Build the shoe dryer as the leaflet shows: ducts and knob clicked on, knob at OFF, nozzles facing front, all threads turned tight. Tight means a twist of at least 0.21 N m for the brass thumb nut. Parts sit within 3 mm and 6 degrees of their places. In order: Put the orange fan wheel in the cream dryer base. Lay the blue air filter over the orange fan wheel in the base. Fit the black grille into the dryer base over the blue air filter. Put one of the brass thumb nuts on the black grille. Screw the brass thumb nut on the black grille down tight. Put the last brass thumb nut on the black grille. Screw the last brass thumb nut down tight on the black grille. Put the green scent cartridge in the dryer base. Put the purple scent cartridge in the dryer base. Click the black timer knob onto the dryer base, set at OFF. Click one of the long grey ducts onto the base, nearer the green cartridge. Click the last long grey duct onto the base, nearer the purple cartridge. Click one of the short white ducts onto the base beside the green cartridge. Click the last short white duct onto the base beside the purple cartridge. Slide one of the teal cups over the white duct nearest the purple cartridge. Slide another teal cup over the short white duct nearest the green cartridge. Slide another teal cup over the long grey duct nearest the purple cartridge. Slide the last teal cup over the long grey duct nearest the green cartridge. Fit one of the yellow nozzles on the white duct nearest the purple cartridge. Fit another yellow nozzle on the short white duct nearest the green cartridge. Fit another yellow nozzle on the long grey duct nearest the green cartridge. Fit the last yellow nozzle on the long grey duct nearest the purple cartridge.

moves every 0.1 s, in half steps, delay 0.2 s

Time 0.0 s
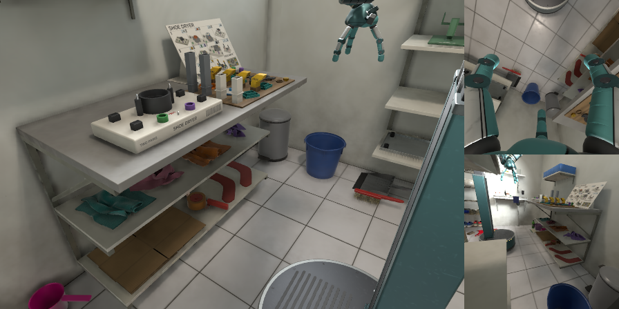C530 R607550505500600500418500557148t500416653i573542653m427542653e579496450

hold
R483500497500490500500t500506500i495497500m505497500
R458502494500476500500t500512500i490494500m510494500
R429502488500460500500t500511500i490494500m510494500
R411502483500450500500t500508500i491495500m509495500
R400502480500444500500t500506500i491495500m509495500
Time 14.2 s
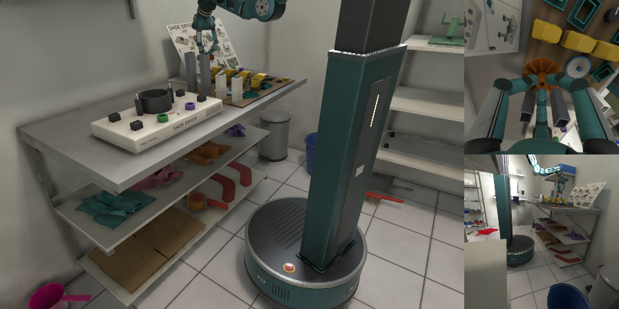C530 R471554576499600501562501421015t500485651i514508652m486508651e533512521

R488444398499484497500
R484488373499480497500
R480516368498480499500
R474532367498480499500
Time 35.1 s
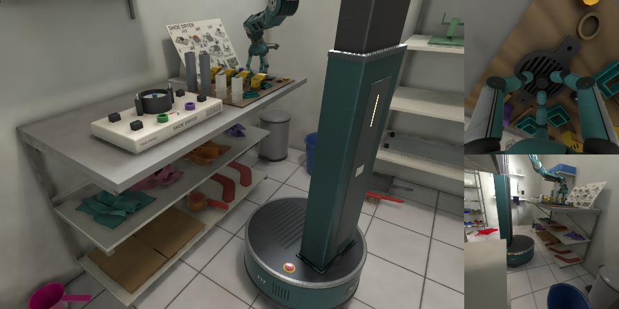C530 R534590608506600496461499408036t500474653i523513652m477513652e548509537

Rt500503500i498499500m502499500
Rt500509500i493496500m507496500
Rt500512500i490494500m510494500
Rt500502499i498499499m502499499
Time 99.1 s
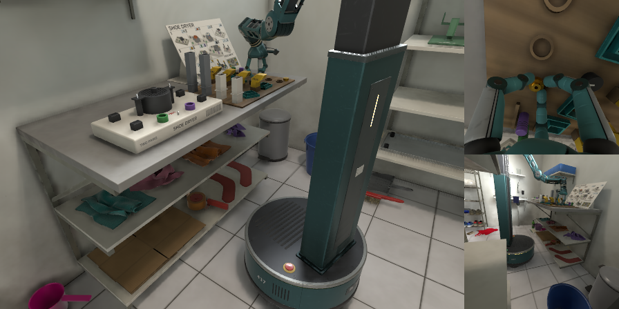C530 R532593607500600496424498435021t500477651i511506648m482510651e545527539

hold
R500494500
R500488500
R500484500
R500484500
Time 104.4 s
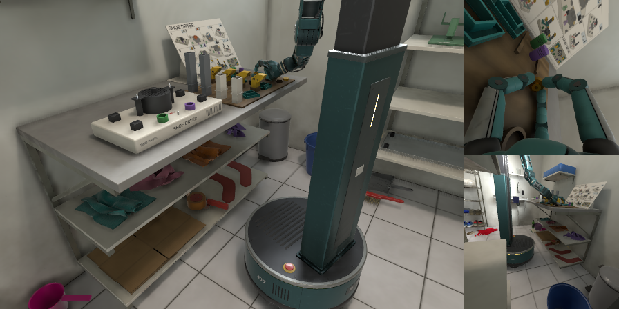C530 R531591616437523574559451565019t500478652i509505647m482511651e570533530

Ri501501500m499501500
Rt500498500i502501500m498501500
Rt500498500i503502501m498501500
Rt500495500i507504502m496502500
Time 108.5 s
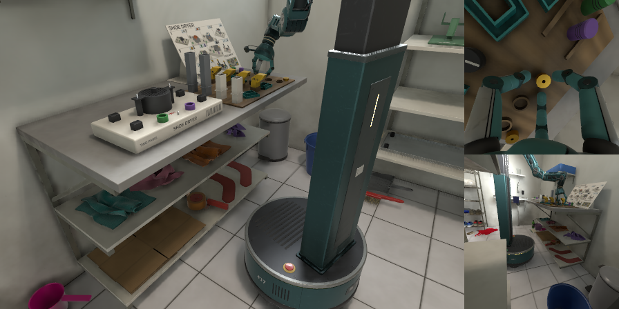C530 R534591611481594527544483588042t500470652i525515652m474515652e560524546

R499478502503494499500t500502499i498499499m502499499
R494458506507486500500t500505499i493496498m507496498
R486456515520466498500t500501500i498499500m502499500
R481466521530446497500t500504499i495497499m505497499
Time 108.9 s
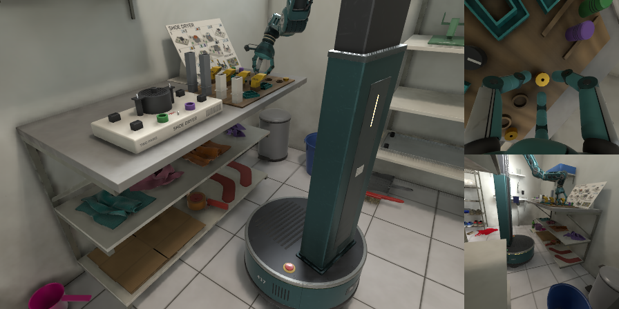C530 R534588611481594528541482589040t500471652i524514652m475514652e560525546

R477478516533436496500t500498501i504502501m497502501
R474486508529432494500
R475494499525428494500
R476496493521428492500
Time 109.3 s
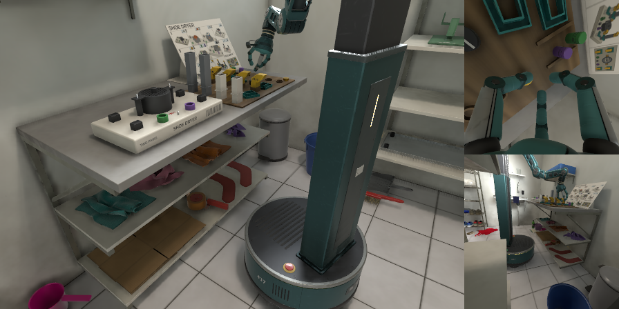C530 R530582615470588537504462593035t500473652i522513652m478513652e558525545

R480498491519428491500
R482498492519428491500
R484498491518426490500
R486498492519426488500
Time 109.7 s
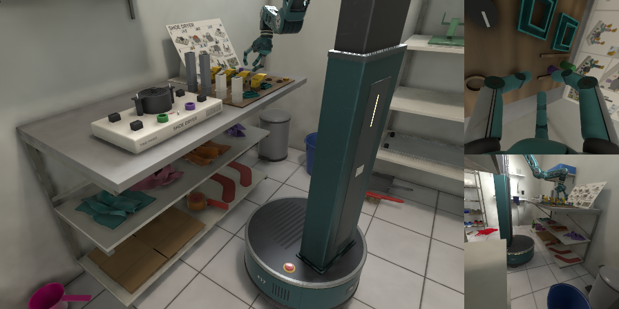C530 R525581614456585530455450574040t500472653i525514652m475514652e555525544

R492498493518428485500
R497500494516428484500
R503500495514428480500
R509500496513430478500
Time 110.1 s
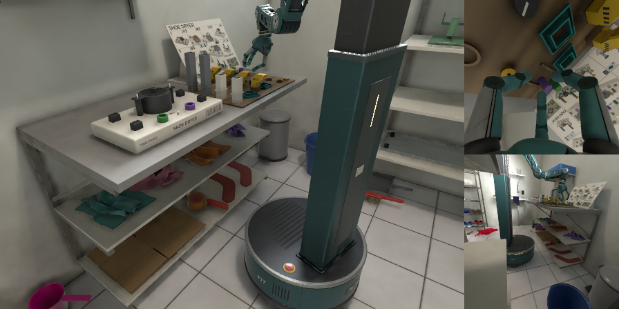C530 R523581612452586516420449532040t500472653i525514652m475514652e553525544

R516500500512430475500
R520500502511430474500
R525502505508432470500
R530506508508436467500
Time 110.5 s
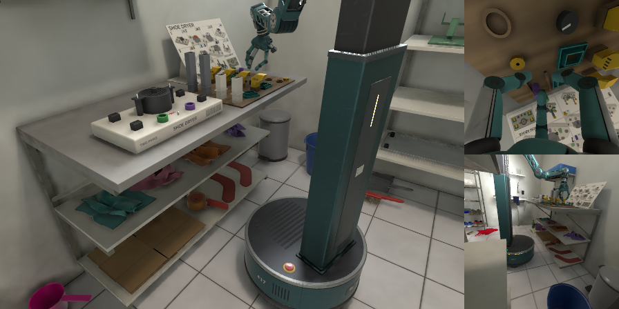C530 R525581611462593501409463481040t500472653i525514652m475514652e550524544

R530518508505444468500
R526528506502456473500
R514520504502476485500
hold
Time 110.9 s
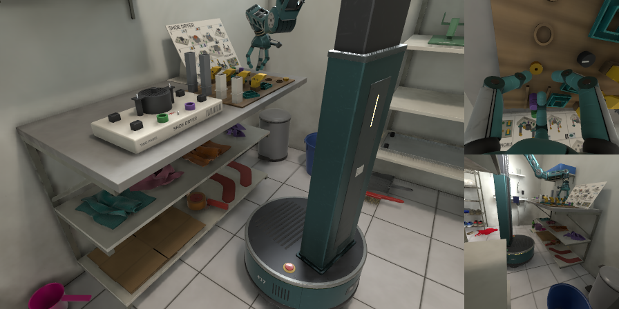C530 R532584612486599492421484441040t500472653i525514652m475514652e548524544

hold
R501500498500500500500
hold
hold
R499516502
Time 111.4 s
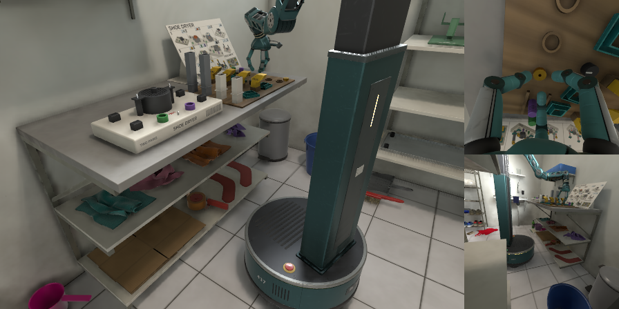C530 R533585612491599492424488436040t500472653i525514652m475514652e548524544

R501532503
R502536501
R500530500
R500518500
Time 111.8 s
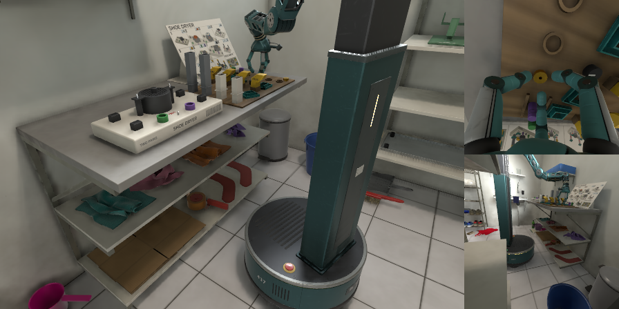C530 R533589613491599492424488436040t500472653i525514652m475514652e547524544

hold
hold
Rt500502500i498499500m502499500
Rt500508500i494496500m507496500
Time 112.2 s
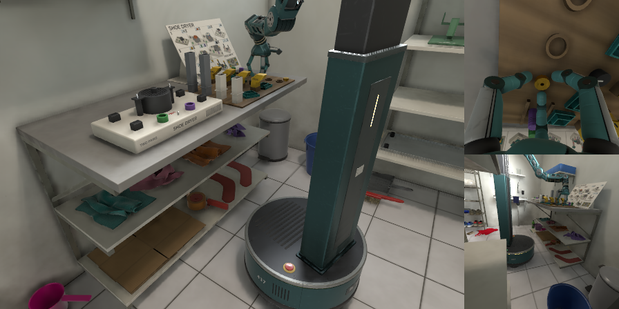C530 R534593613491599492424488436040t500473652i525514652m475514652e547523545

Rt500511500i490494500m510494500
Rt500504500i496497500m504498500
Rt500503499i494497498m505497498
Rt500508496i488493494m512493494
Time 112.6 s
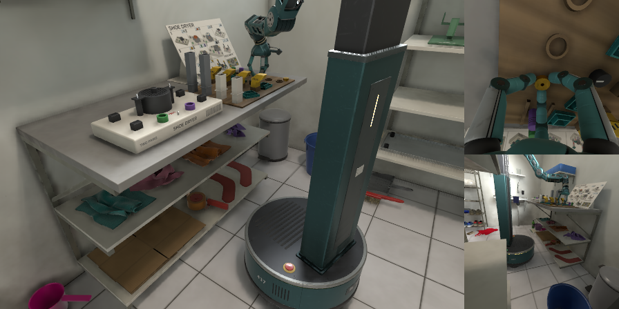C530 R534593613491599492424488436025t500481652i519511653m482511653e547523545

Rt500514493i482490490m518490490
hold
hold
hold
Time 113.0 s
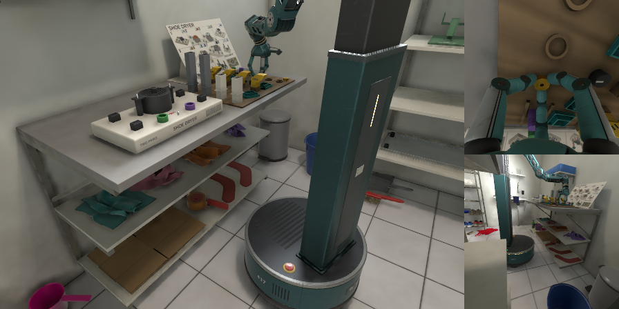C530 R534593613491599492424488436021t500482651i517510652m483510652e547523544

R500496500
R500484500e500484500
R500468500e500466500
R500454500e500456500
R500446500e501458498
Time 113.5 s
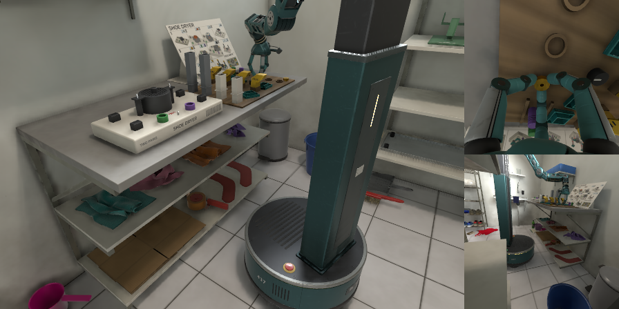C530 R534591613491599492424488436021t500482651i517510651m483510652e547522544

R500448500e501460498
R500456500e501460498
R500460500e500460500
R500462500e500460500
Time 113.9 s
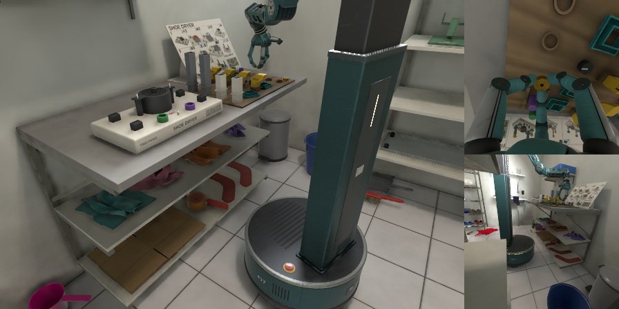C530 R534580613491599492424488436021t500482651i517510651m483510652e547513544

R500462500e500460500
R500462500e500460500
R500470500e500458500
R500486500e499472502
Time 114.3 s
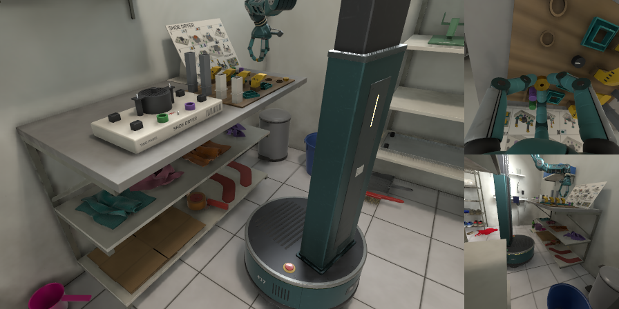C530 R534571613491599492424488436021t500482651i517510651m483510652e548505544

Re500490500
hold
hold
hold
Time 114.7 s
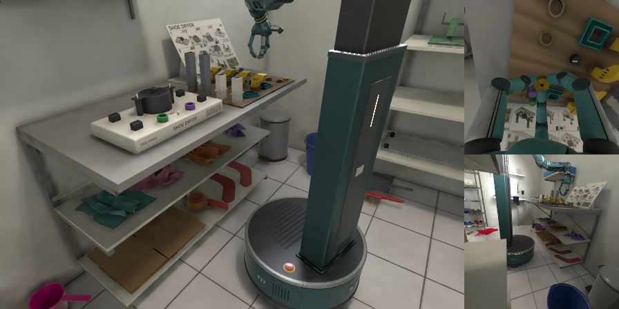C530 R534569613491599492424488436021t500482651i517510651m483510652e547499545

R494474487500496500500i484490491m516489490
R485454470500488500500i484490491m516489490
R467460437500472500500i484490491m516489490
R451474406500458500500i484490491m516489491
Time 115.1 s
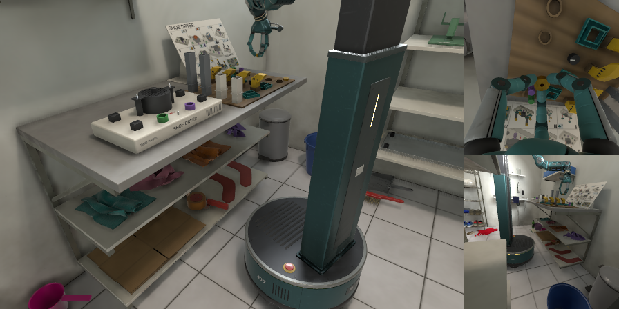C530 R533565611491599492426488434021t500482651i517510651m483510651e548500543

R439482386500448500500i484490491m515489491
R435486381497446501500i484490491m515489491
R432488379497444501500i484490491m515489491
R431488381497444501500i484490491m515489491
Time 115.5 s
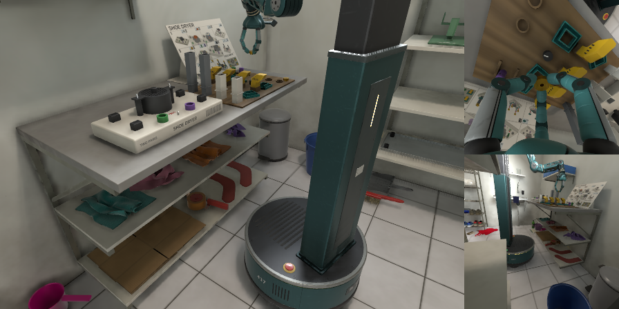C530 R522560591494599491450489414021t500482651i517510651m483510651e548509527

R429488384497444501500i484490491m515489491
R426486385497444501500i485490491m515489491
R421486386499444502500i485490491m515489491
R420488388499444502500i485490491m515489491
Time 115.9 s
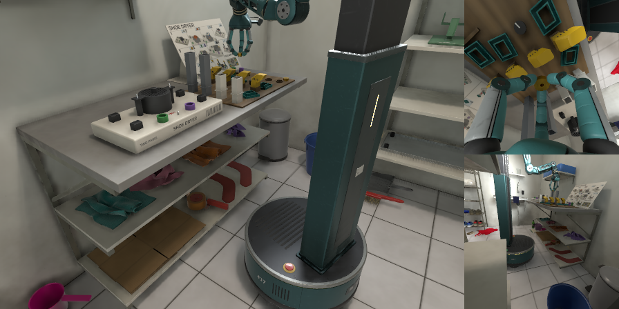C530 R509557569498599489483488402021t500482651i517510651m483510651e551514511

R416488390497444501500i485490491m515489491
R412486393497444501500i485490491m515489491
R408486395497444501500i485490491m515489491
R407486397497444501500i485490491m515489491
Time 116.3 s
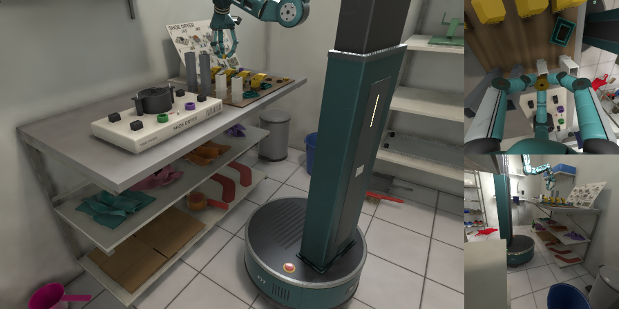C530 R493554545503599489524489404021t500482651i517510651m483510651e550515504

R404486400499444502500i485490491m515489491
R400486402499444502500i485490491m515489491
R399486404497446501500i485490491m515489491
R400488406497446501500i485489491m515489491
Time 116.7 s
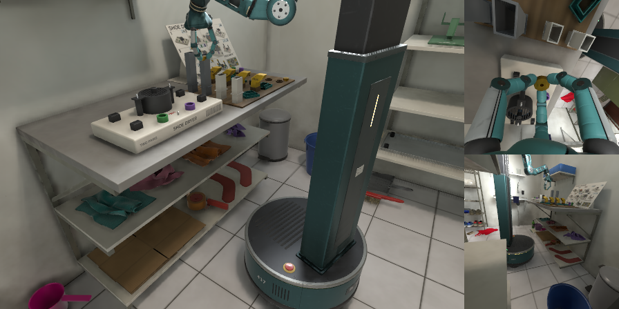C530 R471551521508599492565488425021t500482651i517510651m483510651e541513501

R404506411499448502500i485489491m515488491
R415530420499454502500i485489491m515488491
R442552445499470502500i485489491m515488491
R471562474499484502500i485489491m515488491
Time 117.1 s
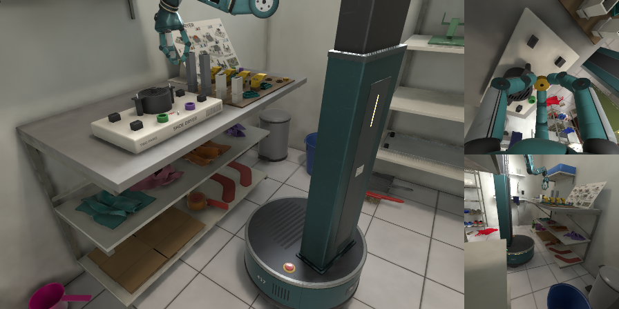C530 R450551502511599495588488455021t500482651i517510651m483510651e526507497

R491544492i485489491m515488491
Ri485489491m515488491
Ri485489491m515488491
Ri485489491m515488491
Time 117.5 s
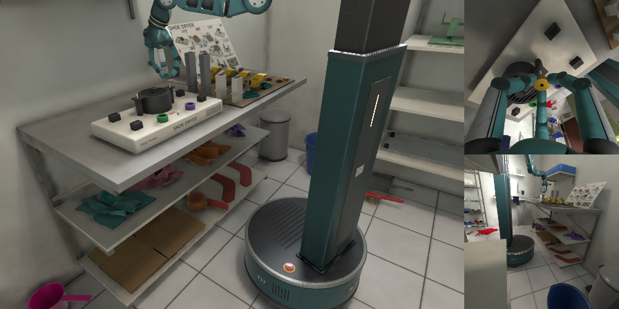C530 R444561497512599496593487465021t500482651i517510651m483510651e520504495

R500502500i485489491m515488491
R500512500501500503500i485489491m515488491
R503520499502500504500i485489491m515488491
R503520499502500504500i485489491m515488491
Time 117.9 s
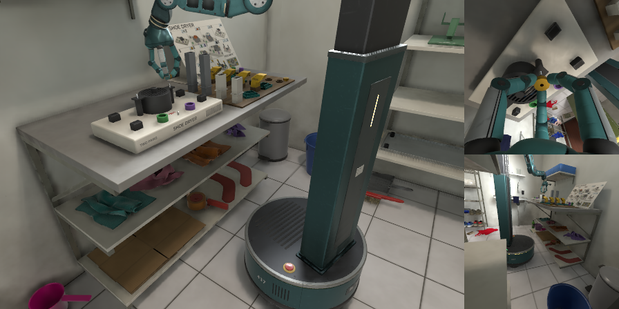C530 R444561497511599496593488465021t500482651i517510651m483510651e520504495

R500518500i485489491m515488491
R500516500i485489491m514488491
R500516500i485489491m514488491
R500510500i485489491m514488491
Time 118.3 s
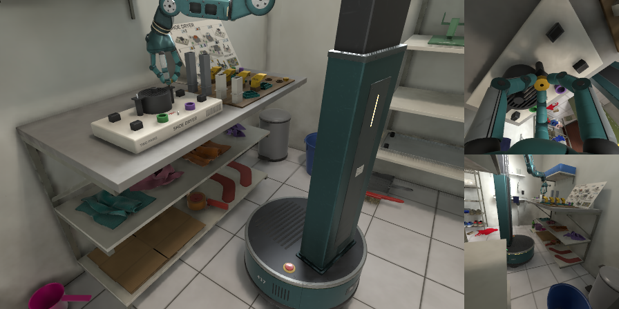C530 R445566497509600497593490465021t500482651i517510651m483510651e522505495

Ri485489491m514488491
Ri485489491m514487491
Ri485489491m514487491
Rt500509496i489491494m511490494
Rt500503499i496497498m504497498
Rt500499500i501500500m499500500
Rt500499500
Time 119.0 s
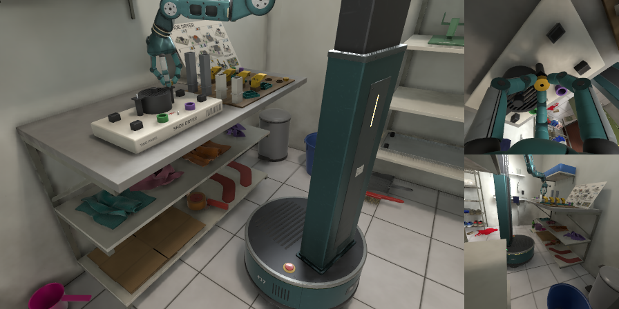C530 R445567497509600497593491465023t500481651i518510652m483510652e522505495

Rt500498500i501501500m499501500
Rt500498500i502501500m498501500
Rt500494500i505503500m495503500
Rt500493500i505503500m495503500
Rt500495501m495503501
